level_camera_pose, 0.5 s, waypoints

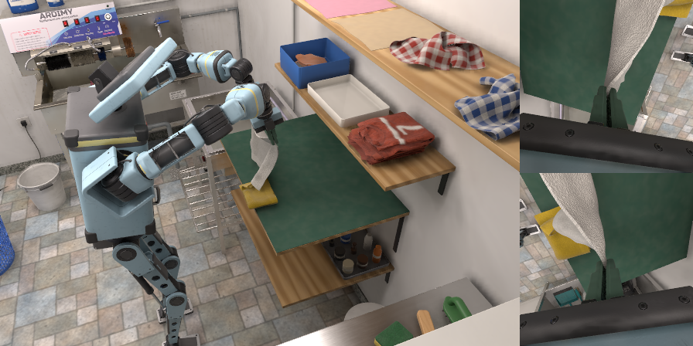R 4 944 1333, 24 97 -3, 93 -23 29, 3. L -71 954 1566, 20 98 6, -94 21 -28, 3. Base. Camera 2092, -3 64 77, 100 5 0
R501736583524597497593477529003 L482738641520598506406521472003 B500500500

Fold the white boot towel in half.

R500733589524597497593477529003 L482739641520598506406521472000
